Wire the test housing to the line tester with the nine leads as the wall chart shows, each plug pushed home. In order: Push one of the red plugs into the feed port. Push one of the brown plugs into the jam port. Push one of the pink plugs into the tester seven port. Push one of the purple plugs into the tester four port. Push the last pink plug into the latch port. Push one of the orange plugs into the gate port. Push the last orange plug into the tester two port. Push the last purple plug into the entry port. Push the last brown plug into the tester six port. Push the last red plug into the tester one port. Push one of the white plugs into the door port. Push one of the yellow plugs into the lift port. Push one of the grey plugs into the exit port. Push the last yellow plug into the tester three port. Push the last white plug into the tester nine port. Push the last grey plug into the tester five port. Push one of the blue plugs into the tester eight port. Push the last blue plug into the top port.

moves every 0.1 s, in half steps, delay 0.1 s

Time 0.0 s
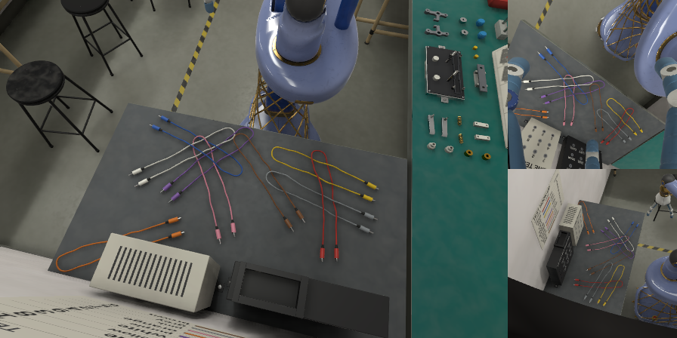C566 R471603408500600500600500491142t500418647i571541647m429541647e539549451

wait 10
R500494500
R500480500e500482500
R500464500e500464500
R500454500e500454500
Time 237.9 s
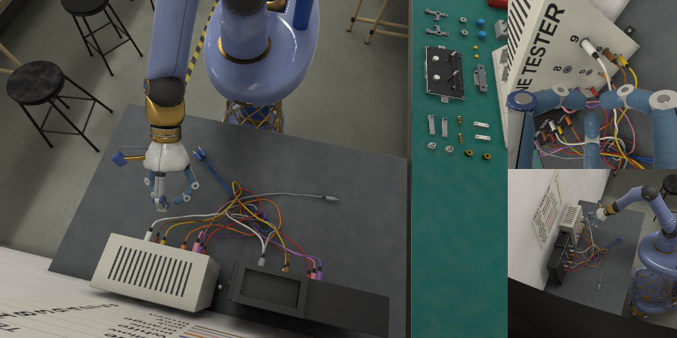C566 R460654298498569428501572569017t500484633i514508633m485508632e488545384

R605532525507452500500t500500499i498499499m502499499
R608538523510450500500t500504498i494497497m506497497
R608540523510448500500t500498501i502501502m498501502
R608538523508448501500t500499502i503501502
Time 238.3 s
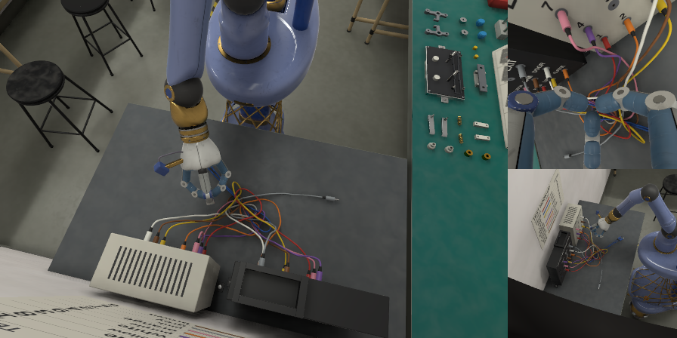C566 R481660302519573434479569570009t500487630i510506630m489506630e488546383

R610540521507448502500t500498502e520516470
R613538522508448504500
R611538520508448504500
R610538521508450504500
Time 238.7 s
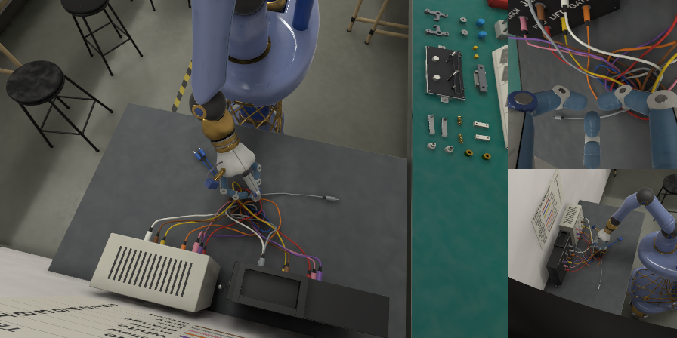C566 R505668307539577450452564560014t500485632i513507632m487507632e492549377

R610538521506450505500
R610538521505450506500
R610538521505450506500
R610538521505450506500
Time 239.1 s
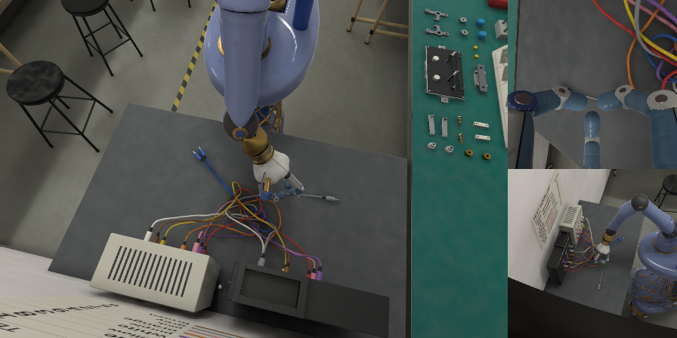C566 R530677312550581470430558541015t500485632i514507632m486508632e499554370

R606538519502454506500
R591544516501460504500
R568550512501470504500
R538550507501484502500
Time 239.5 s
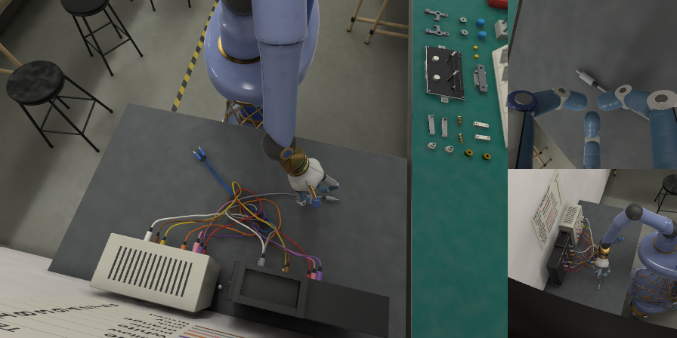C566 R552688317553585490417553515015t500485632i514507632m486508632e511564361

R515544504500494500500
R501524502
hold
hold
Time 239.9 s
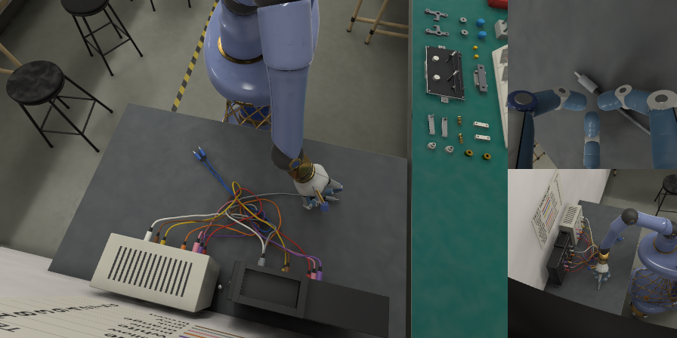C566 R554694317553585492416553513015t500485632i514507632m486508632e512569358

hold
hold
R503504498
R506506495
R508508497
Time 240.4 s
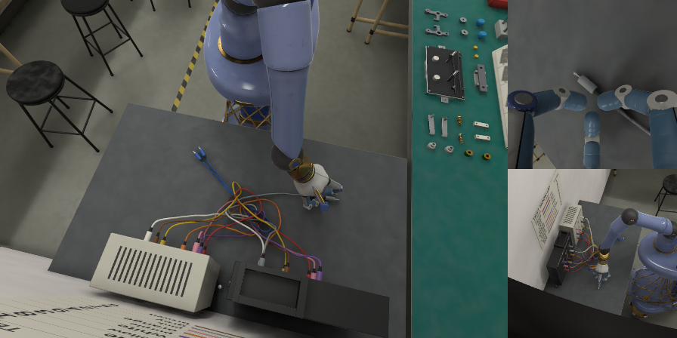C566 R554695317553585492416553513015t500485632i514507632m486508632e512569358

R506508498499500498500e508508494
R505508496e505510494
R505508496
R505510496
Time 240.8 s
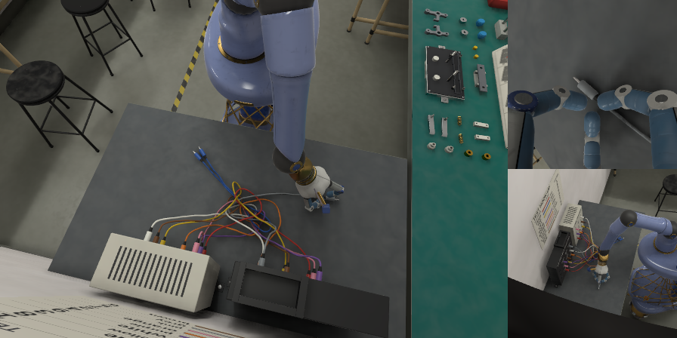C566 R556697316553584491417554513015t500485632i514507632m486508632e513571356

R505510496500498497500
R503510498
R502510499500500500500
R500510500
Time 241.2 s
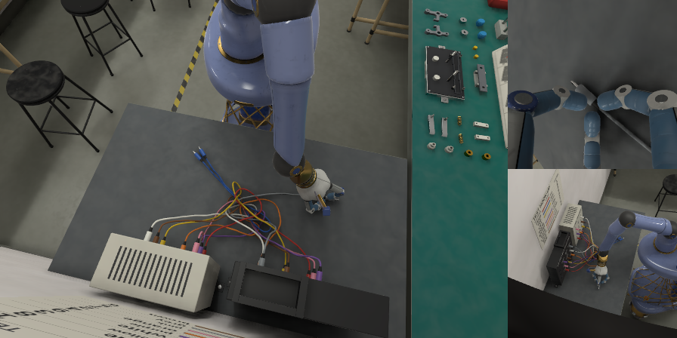C566 R557699315554584492417555512015t500485632i514507632m486508632e513574355

R500510500
R500508500
R500500500i500501501
Rm500501501
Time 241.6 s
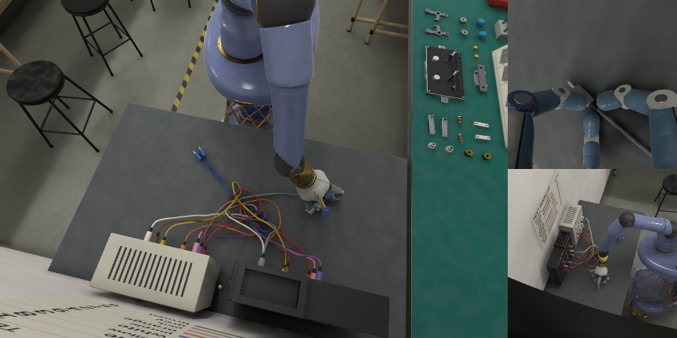C566 R557700315554584492417554512014t500485632i513506632m486507632e513574354

Ri500502501
Rm501501501
Rm501502501
Ri500502501
Rt500503500i497500500m503499500
R500502500t500505500i495498500m505498500
R500504500
R500506500t500499500i495497500m505497500
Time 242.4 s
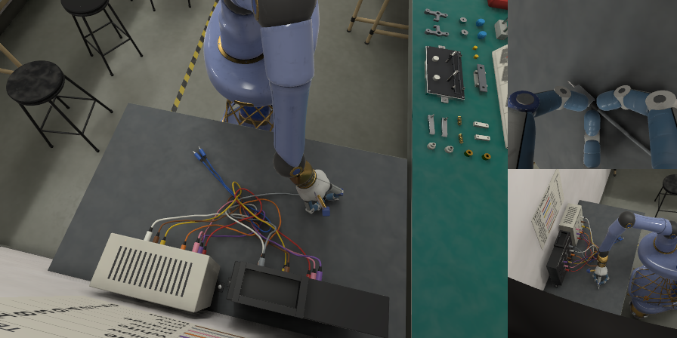C566 R557700315554584492417555512009t500487632i511506633m489506633e513574354

Ri496497500m501500500
Ri495497500m500500499
Rt500502500i498499498m503499498
R503498500t500504498i496498495m506498496
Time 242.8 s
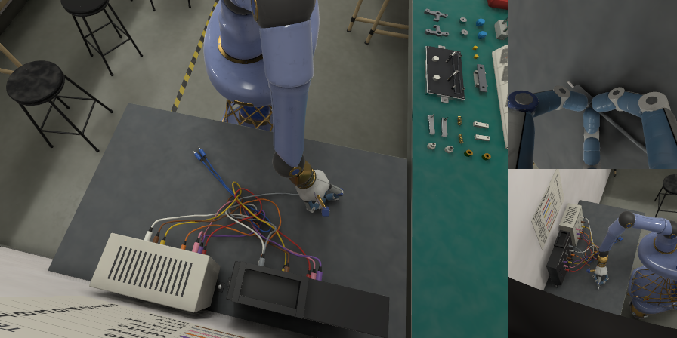C566 R557700315554584492417555512007t500485632i508504633m490504633e513575354

R503492500i496499496
R500484500500500503500t500504498i495498496m506497496
R500480500
Rt500502500
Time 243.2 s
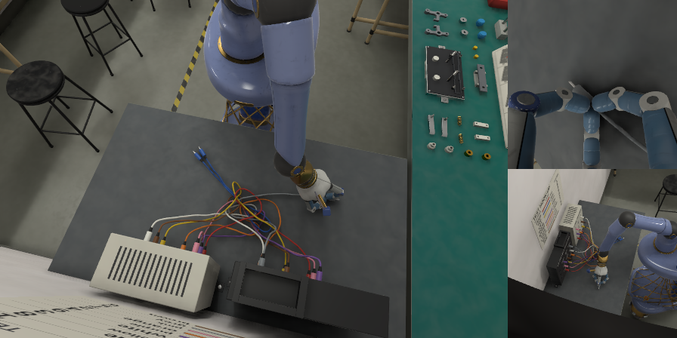C566 R557699315553584492417554512005t500488630i509504633m491504633e513573355

R500496500m506497496
hold
Ri494498496m507498496
R500496500t500502500i492498495m508497495
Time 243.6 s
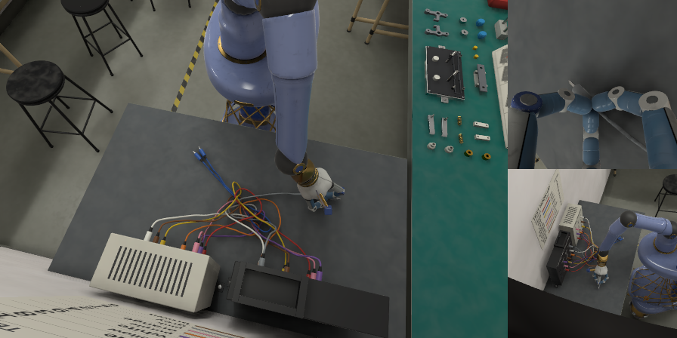C566 R557697315553584492417554512003t500491630i509503633m491503632e514572356

R500482500501500502500t500504498i489496492m511495492
R496464501501502502500i488495491m512495491
R482448503502510499500t500505498i487495491m513495491
R465438503502518499500t500505497i486495490m514494490
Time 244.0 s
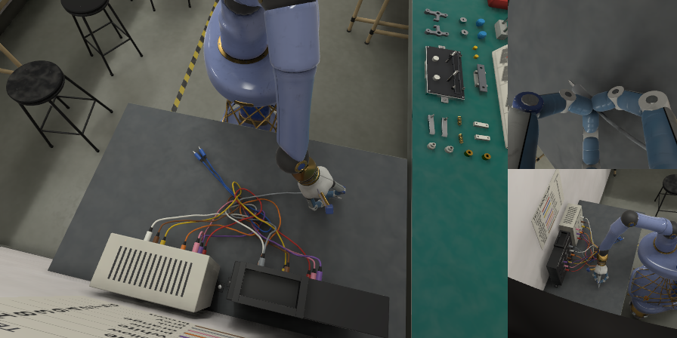C566 R557693316552585492416553513002t500492630i509502633m491503632e514569358

R442434505500530500500i485494489
R427436509500538500500t500506496i484494488m515493488
R416438507500544500500t500507496i484493487m516493487
R414442501500546500500i483493486m517493486
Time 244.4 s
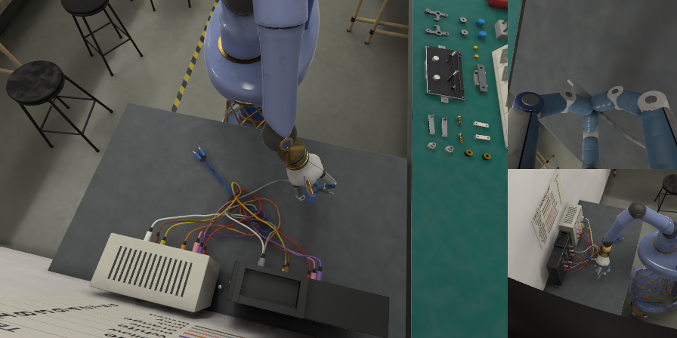C566 R545679316550584481421554530001t500492630i509502633m491503633e508556368

R413444499500546500500t500508495m517492486
R409448497500548500500i482492485m518492485
R407454491500548500500t500509494i481492484m519491484
R407458484500548500500
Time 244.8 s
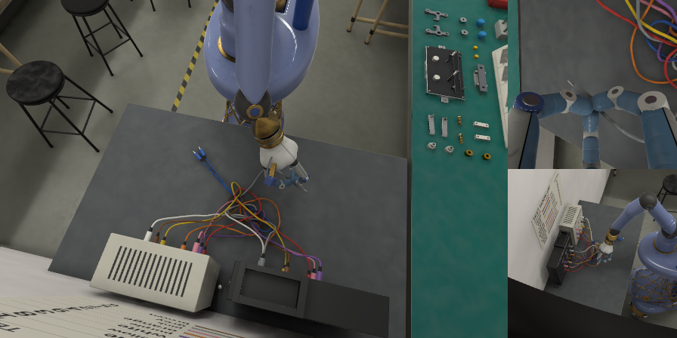C566 R526667316541584464437555555001t500492630i509502633m492503633e501546382

R407464478498548501500t500510493i480491482m520491482
R407470474498548501500
R403476469498548501500
R404482464498546501500i479491482
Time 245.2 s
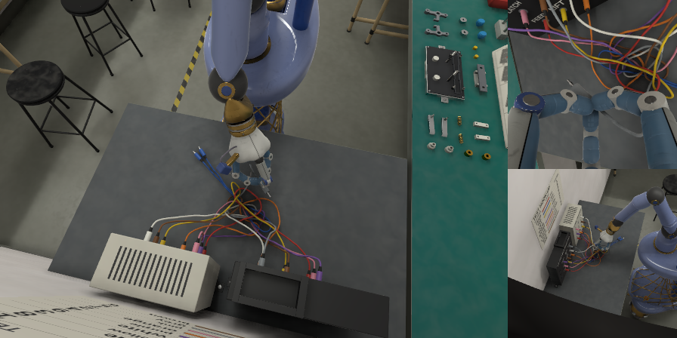C566 R505659312526583451461555573001t500493630i509502633m492503633e497542390

R406488460498546501500
R407492457498546501500
R409496453498546501500t500510493m521490482
R410500452498544501500
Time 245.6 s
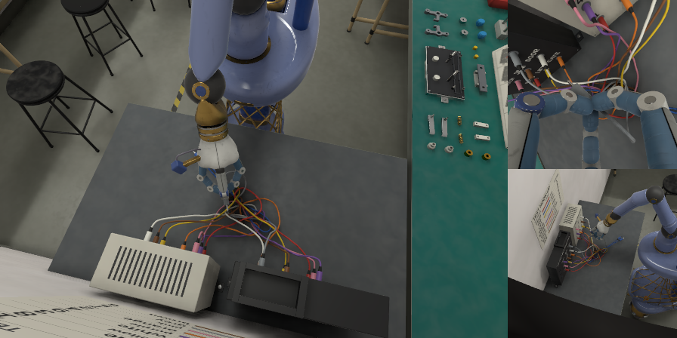C566 R484656303509583445488556582000t500493630i508502634m492502633e495542388

R420510452498538501500
R430520455497534502500t500511492i479491481
R449536461498526504500e497534448
R468550469500516503500
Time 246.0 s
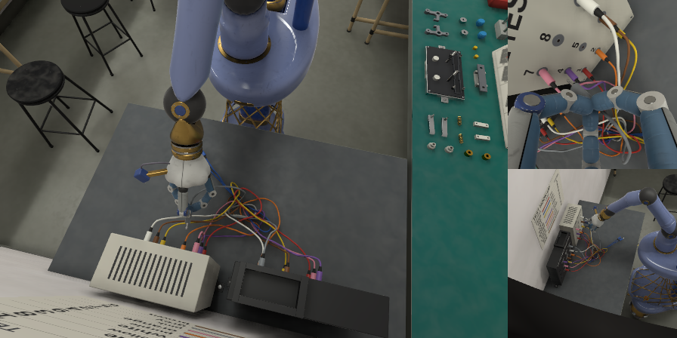C566 R466659294492582444512557581000t500493630i508502634m492502634e493547379

R485556476500506500500
R494556482
R498546487
R500532490t500509494i481492484m519491484
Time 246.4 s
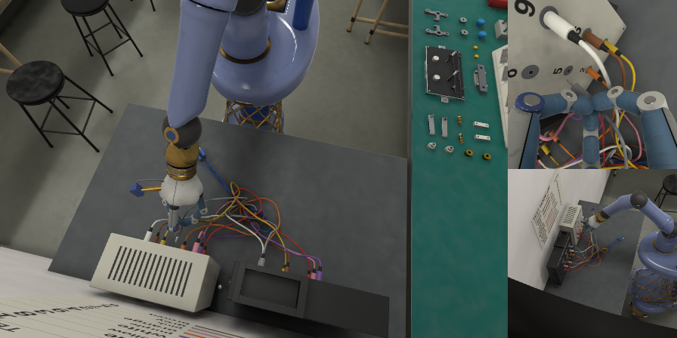C566 R461670288488582445518557580000t500493630i508502634m492502634e494556368

R499516496t500508495i483493486m517492486
R500506500t500507495i483493487m516493487
hold
hold
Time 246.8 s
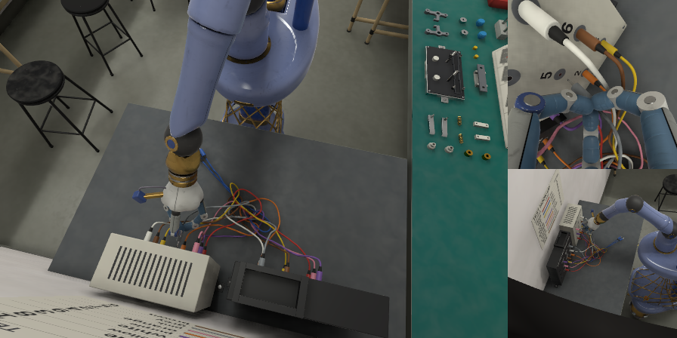C566 R460674287488582444517557580000t500493631i508502634m492502634e497560364

R500500493
R501502487498498501500
R502502489
R500500493500498500500
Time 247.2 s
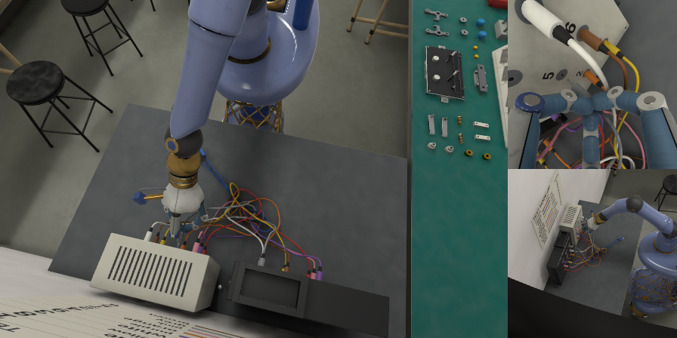C566 R460675286488582444517558580000t500493631i508502634m492502634e497560363

R498498494
R498500494
R499500491
R497500490
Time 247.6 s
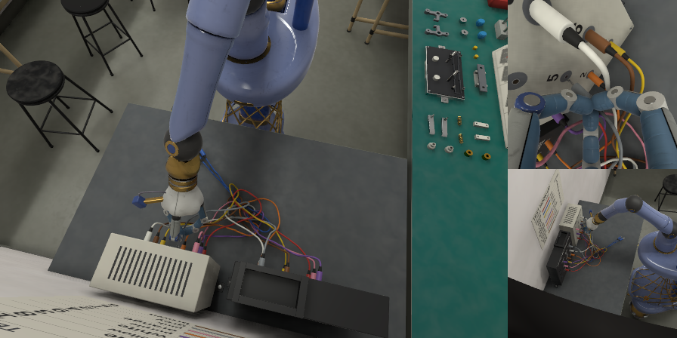C566 R460675284488582444516557580000t500493631i508502634m492503634e496561363

R497500492
R497500490t500508495i482492485m518491485
Rt500509493i480491482m520490482
Rt500510492i479489480m521489480
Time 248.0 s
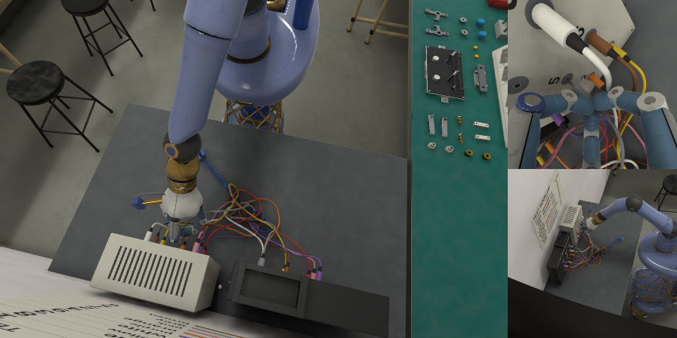C566 R460675284488582444516557580000t500493630i508503634m492504634e494561363

hold
hold
R500500497
R502500503
R503500508
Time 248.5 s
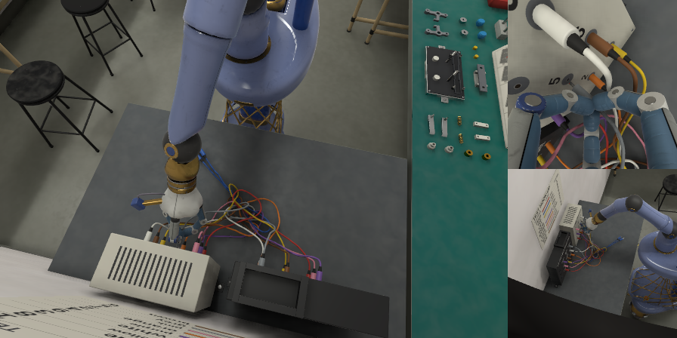C566 R460675284488582444516557580000t500494630i508503634m492503634e495561363

R503500510t500509494i480491483m520490483
Rt500507496i483492487m517492487
R500500503
Rt500507495i483492486m517492486
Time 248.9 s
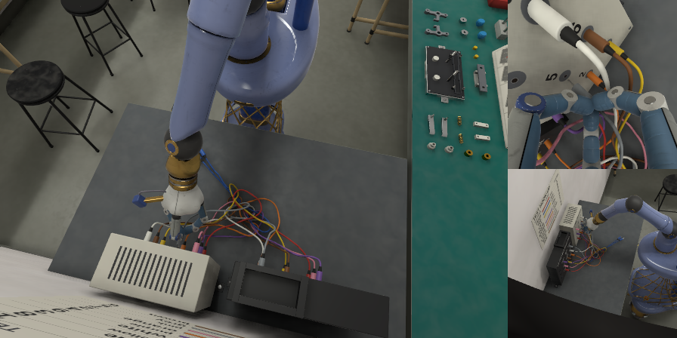C566 R461675285488582444516558580000t500493631i508503634m492503634e496560363

hold
hold
R500500500497502500500t500508495
R498500501496504501500
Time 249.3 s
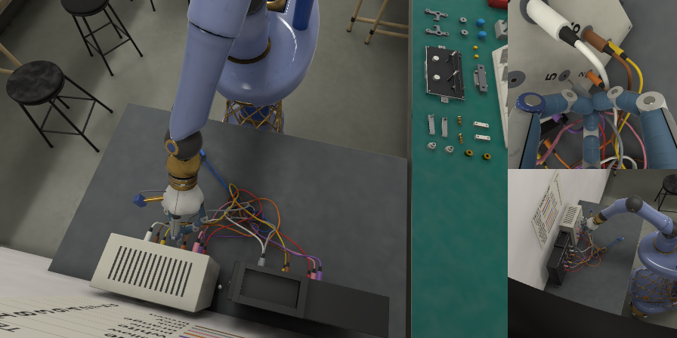C566 R460675285488582444516558580000t500493631i508502635m492503635e496560363

R499500498
R498500494
R496500491
R497498490
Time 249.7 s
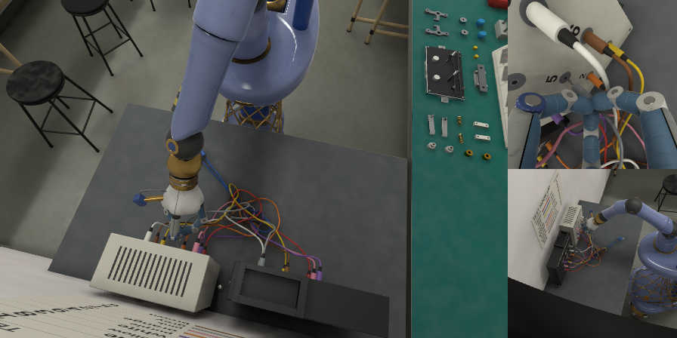C566 R460675284487581442517559579000t500493631i508502635m492503635e498561362

R499498491
R499498491t500508494i482492485m518491485
Rt500509493i480490483m520490483
Rt500510492i479489480m521489480
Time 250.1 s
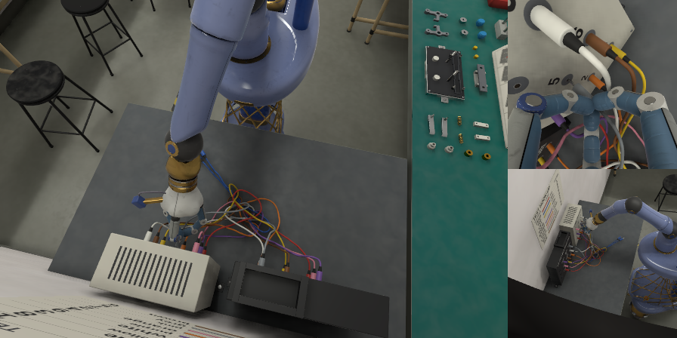C566 R460675284487581443517559579000t500494631i508503635m492504635e497561362

Rt500511491i478489479m522488479
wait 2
R499500498
R501500504497500500500
R502502506493500500500
R502500503490500503500t500510493i480490482m520490482
R499498496t500507495i482492486m517492486
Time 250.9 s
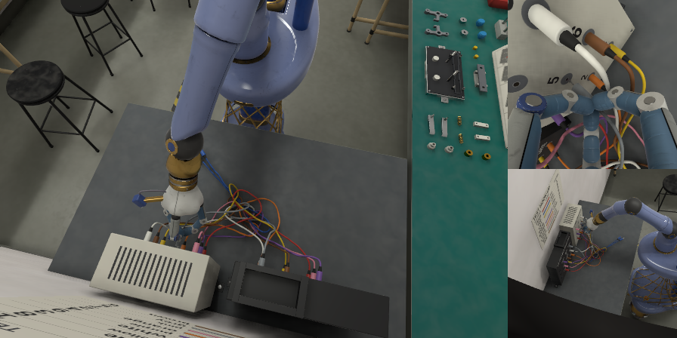C566 R460675284487579441517561578000t500494631i508503635m492503635e500562362

R497500492
R497500492
R498500494
R499500496
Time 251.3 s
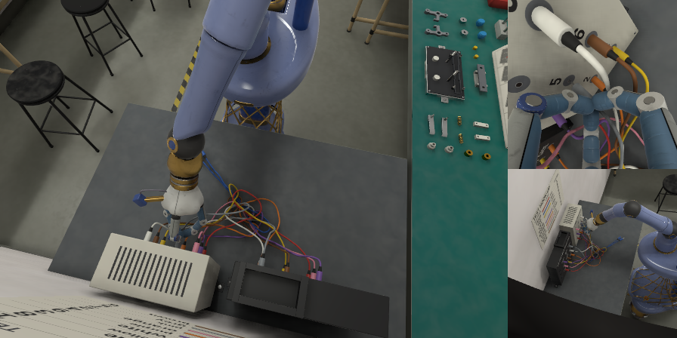C566 R460674283486578438517563576000t500494631i508503635m492503635e503563361

Rt500509493i481491483m519491483
Rt500510492i479490481m521490481
Rt500511491i478489479m522489479
R500500497497498500500
R500500497491498501500
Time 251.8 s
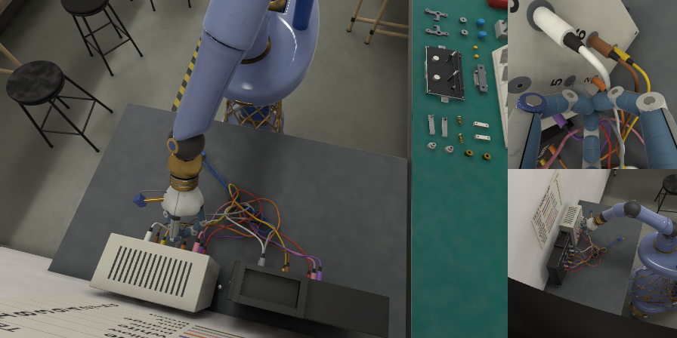C566 R460675283486577438517563576000t500494631i508503635m492503635e503564361

R500500497485500503500
R499500496481500504500
R497500492481500504500
R496498488488500504500
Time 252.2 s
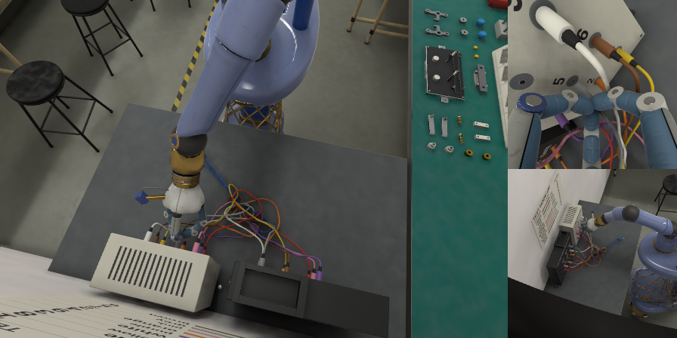C566 R460674282485571431515570569000t500494631i508503635m492503635e509567358

R497498485
R497500482
R496500481
R497500482
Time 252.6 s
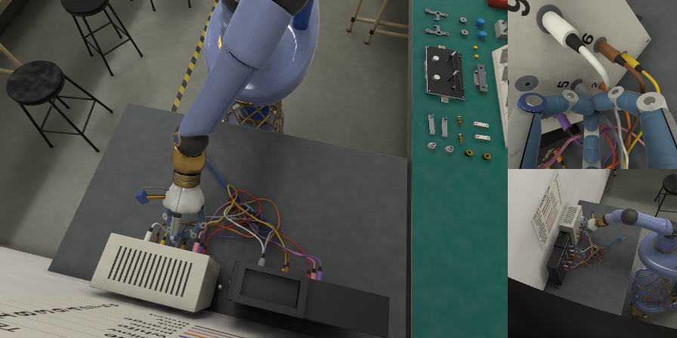C566 R459674281484567428514574566000t500494631i508503635m492503635e511570357

hold
Rm522488480
hold
Ri478489480
R500500493t500504495i485493486m515492486
R499500496t500493499i499501494m501501494
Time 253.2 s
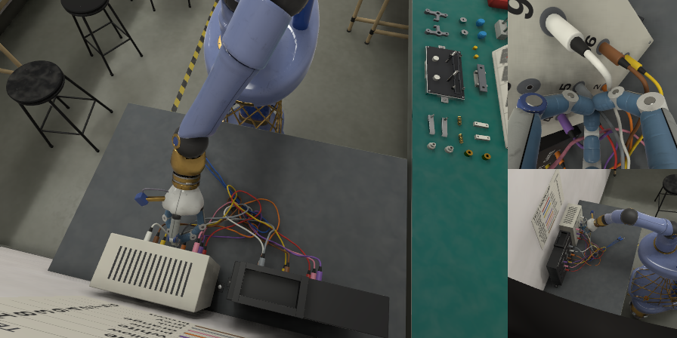C566 R459674280484567428514574566000t500494631i508504635m492504635e511570357

R500502497t500485503i509507498m490507498
R501500502t500485504i511508499m488508499
R500496507t500490502i512508501m488508501
R500494507i510506501m495503501
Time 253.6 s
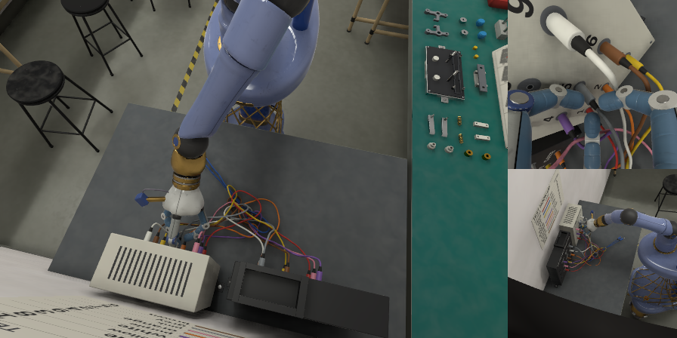C566 R459674280484567428514574566026t500479633i517511632m482510632e511570357

R501490509
R502486513
R504476519
R505464524t500504500i500499500m502499500
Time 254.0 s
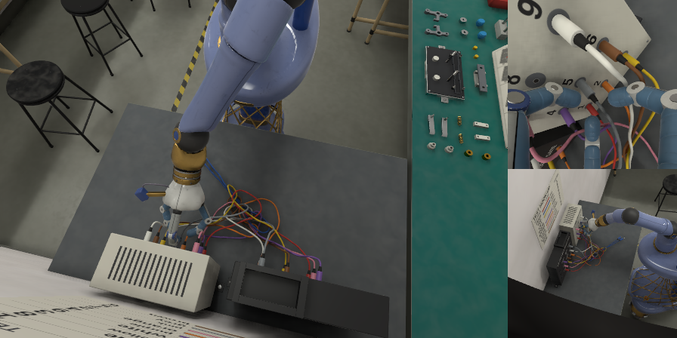C566 R460671283484567428514574566032t500478632i523514633m480511633e512568359

R506452528i497497500m504498500
R505446531502502503500t500504500i496497500m504498500
R506450532504504509500i496497500
R508460534508508514500i496497500
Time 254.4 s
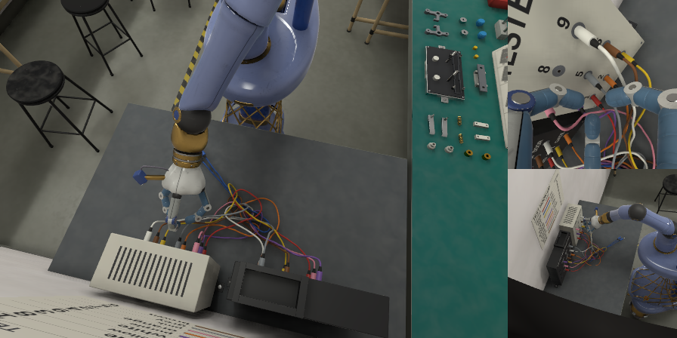C566 R461661289482567428513574566024t500482632i520512633m484510633e512558367

R505474538511512519500i496497500
R505486541517514523500t500500499i498499499m503498499e574504530
R505500541522516526500t500504497i495497496m506496496e590522521
R505510544524516530500t500500501i499500500m499500500e588532515
